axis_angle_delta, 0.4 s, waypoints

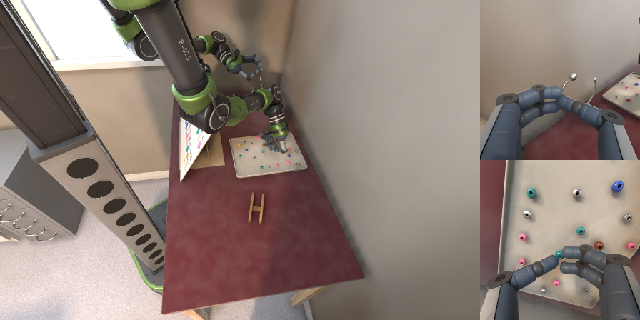R 491 -205 33, 0 -3 -100, 8 100 -3, 2, tips 0 -10 129, 12 11 131, -12 6 130. L 629 64 231, 63 -77 -14, -72 -51 -47, 0, tips 0 3 129, 12 -6 132, -12 -6 132. Base. Camera -38 -600 732, 42 49 -77, 78 -63 2

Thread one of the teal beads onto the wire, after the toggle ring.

right position: 0.4 0.7 1.9; rotation: -0.26 0.10 0.96 5.9; gripper: 0.0; thumb: 0.0 0.3 -0.1; index: 0.0 -0.4 -0.2; middle: 0.0 0.1 0.0
left position: 0.0 0.0 0.0; thumb: 0.0 -0.5 -0.2; index: 0.0 0.5 -0.3; middle: 0.0 0.5 -0.3
base: 0.0 0.0 0.0
